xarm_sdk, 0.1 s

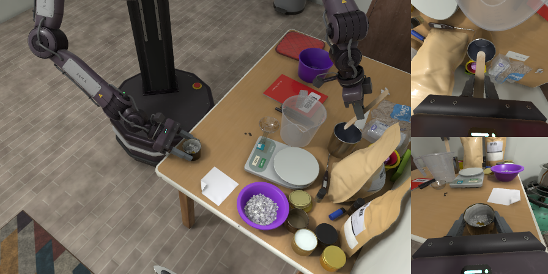R 506 92 26, 42 82 -37, 89 -46 0, 62. L 570 596 195, 24 44 -87, -88 47 -1, 22. Camera 1148 33 918, -61 10 -79, 16 99 0
right.set_servo_cartesian([506.0, 91.7, 26.5, 179.9, -68.0, 62.9])
right.set_gripper_position(476)
left.set_servo_cartesian([569.7, 595.7, 194.7, -179.1, 30.0, -117.4])
left.set_gripper_position(172)

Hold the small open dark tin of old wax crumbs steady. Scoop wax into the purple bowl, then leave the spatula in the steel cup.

right.set_servo_cartesian([506.1, 91.8, 26.4, 179.8, -68.0, 63.0])
right.set_gripper_position(433)
left.set_servo_cartesian([569.8, 595.8, 195.2, -179.1, 30.0, -117.3])
left.set_gripper_position(0)
